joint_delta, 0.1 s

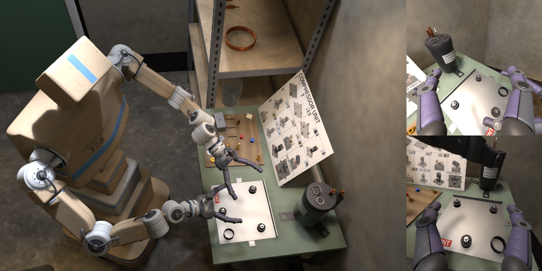R joints 49 16 -40 82 -27 -27 137, 635 -45 936, 75 58 -31, 62 -79 0, 126, tips 0 -74 146, 0 73 147. L joints 62 4 -43 78 -22 -54 144, 664 13 1019, 86 -35 -37, -37 -93 0, 126, tips 0 74 146, 0 -73 147. Torso joints 430. Base. Camera 672 -581 2181, -16 52 -84, 93 35 4

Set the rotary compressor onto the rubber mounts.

R501499500497500501499500t500500500i500500500 L500500500497500502500500i500500500 B503501500
